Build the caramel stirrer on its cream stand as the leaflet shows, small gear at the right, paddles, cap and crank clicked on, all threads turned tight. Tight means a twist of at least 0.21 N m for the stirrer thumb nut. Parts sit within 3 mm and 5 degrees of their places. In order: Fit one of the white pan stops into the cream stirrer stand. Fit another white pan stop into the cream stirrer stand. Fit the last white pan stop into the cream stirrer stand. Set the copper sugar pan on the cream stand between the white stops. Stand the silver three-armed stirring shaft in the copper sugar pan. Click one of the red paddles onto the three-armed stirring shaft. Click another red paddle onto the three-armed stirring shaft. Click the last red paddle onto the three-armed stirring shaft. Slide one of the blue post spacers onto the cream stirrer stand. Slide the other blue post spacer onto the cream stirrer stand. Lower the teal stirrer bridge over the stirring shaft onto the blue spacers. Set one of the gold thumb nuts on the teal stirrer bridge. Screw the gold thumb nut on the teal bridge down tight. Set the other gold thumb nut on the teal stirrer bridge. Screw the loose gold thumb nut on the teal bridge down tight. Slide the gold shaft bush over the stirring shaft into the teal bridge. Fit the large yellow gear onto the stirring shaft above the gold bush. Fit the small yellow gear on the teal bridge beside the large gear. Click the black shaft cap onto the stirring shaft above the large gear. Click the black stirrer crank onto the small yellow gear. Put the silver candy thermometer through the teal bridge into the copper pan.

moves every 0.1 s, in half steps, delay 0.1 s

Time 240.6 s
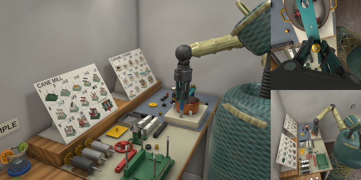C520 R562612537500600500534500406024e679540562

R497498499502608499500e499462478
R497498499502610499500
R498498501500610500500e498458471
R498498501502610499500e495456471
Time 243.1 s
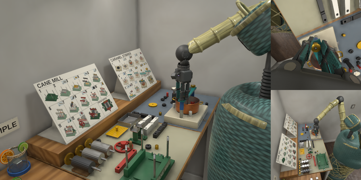C520 R562612537500600500462500592037e668499527

hold
R499498498500486500500
R500498500500444500500e517530536
R499498503500408500500e526552561
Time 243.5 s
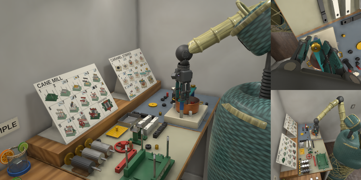C520 R562612536500600500458500591037e669500528

R499500503500394500500e527562567
R500500500500390500500
R499498498500390500500e519560556
R499500498500390500500
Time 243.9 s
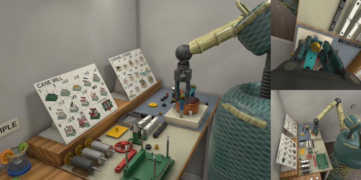C520 R562611537500600500404500527037e675515543

R500502500498390501500e512556548
R499500498498390501500e510556544
R499500498500392500500e506552540
R499500498500392500500
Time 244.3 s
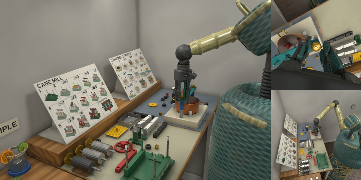C520 R562611537500600500415500447037e678526553

R499500498500390500500e502546533
R500500500500390500500
R500502500498390501500e502546529
R499502498498392501500
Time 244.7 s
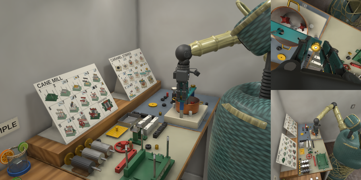C520 R562611537500600500481500402037e679536560

R499502498500394500500e498542526
R499500498500396500500
R500500500500396500500e498536522
R500500500500396500500
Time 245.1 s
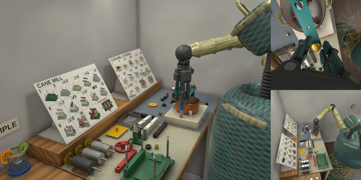C520 R562612537500600500549500413037e679542563

R499500498498396501500e496536518
R499500498498396501500
R500500500500396500500e495534516
R499500498500396500500
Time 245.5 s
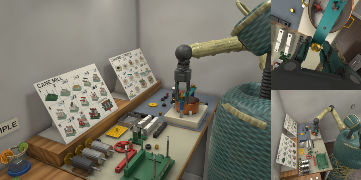C520 R562611537500600500596500473037e678550567

R497502499498396501500e495532516
R500500500498396501500
R500500500500396500500e494532515
R499500498500396500500
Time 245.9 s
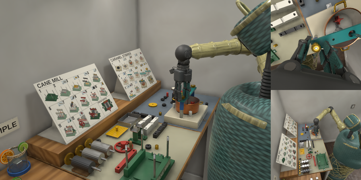C520 R562611537500600500582500558037e677558571

R499500498498396501500e492530511
R499500498498396501500
R500500500500418500500e494524510
R500500500500460500500
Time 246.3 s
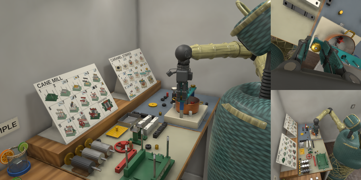C520 R562611537500600500526500597037e676563573

hold
R499500498
R499500498500502500482
hold
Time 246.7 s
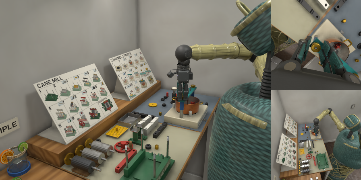C520 R562611537500600500509500600037e676565574

hold
hold
hold
hold
R499500498500522500500
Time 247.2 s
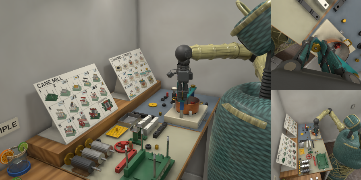C520 R562612537500600500509500600024e676564574

R499500498500564500500
R499500498502594499500e504476491
R499500498502604499500
R499500498502606499500e505472488
